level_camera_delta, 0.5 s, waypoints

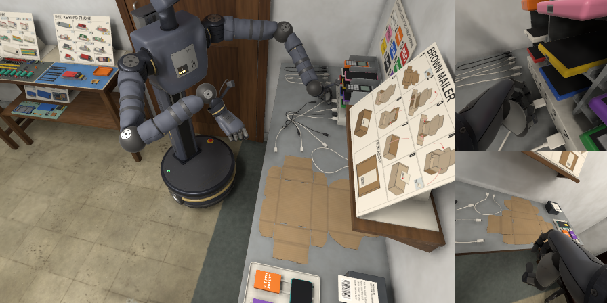R -10 817 747, 12 99 12, 70 0 -72, 13, tips 17 28 106, 17 67 108, 6 43 74, -10 40 66, -22 39 60. L 490 1014 1149, 49 87 -11, -21 0 -98, 0, tips 18 -39 104, 22 -60 108, 6 -44 68, -10 -40 60, -21 -40 55. Base. Camera 1804, -5 77 63, 100 6 0

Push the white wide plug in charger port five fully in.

R501500500500500500501t500499500i500501499m500500500r500500500l500500500 L513500494500501500501t502484490i500519487m500499495r500499496l500499497 B500500500
